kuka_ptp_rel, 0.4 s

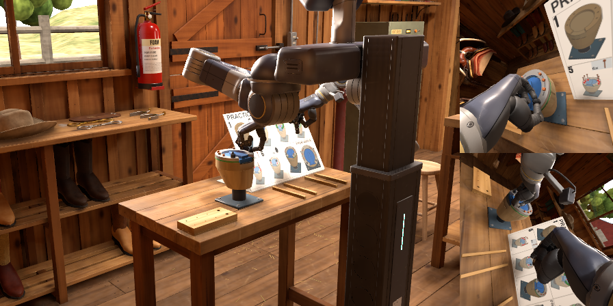R joints 89 46 -61 130 79 -90 -29, 369 -245 1018, 25 0 -97, 63 76 16, 0, tips 21 44 80, 17 48 125, 7 44 74, -10 40 66, -22 39 60. L joints -7 103 -106 98 74 -98 133, 405 -41 967, 0 0 -100, -87 -49 0, 3, tips 17 -33 106, 18 -59 106, 6 -44 71, -10 -40 63, -21 -39 57. Torso joints 577. Base. Camera -748 1137 1394, 71 -66 -25, -69 -73 -1

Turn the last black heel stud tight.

R: PTP_REL {A1 -0.02, A2 0.01, A3 0.01, A4 -0.16, A5 0.03, A6 0.02, A7 -0.11}
L: PTP_REL {A1 17.24, A2 3.27, A3 -0.44, A4 13.49, A5 -13.20, A6 30.28, A7 -36.95}
L: GRIP(0.0)
L: SET_thumb({thumb_x -0.7, thumb_y 1.3, thumb_z 2.6})
L: SET_index({index_x -1.0, index_y -1.4, index_z 2.6})
L: SET_middle({middle_x 0.1, middle_y -0.1, middle_z -3.9})
L: SET_ring({ring_x 0.1, ring_y 0.2, ring_z -3.6})
L: SET_little({little_x -0.4, little_y -1.1, little_z -3.1})
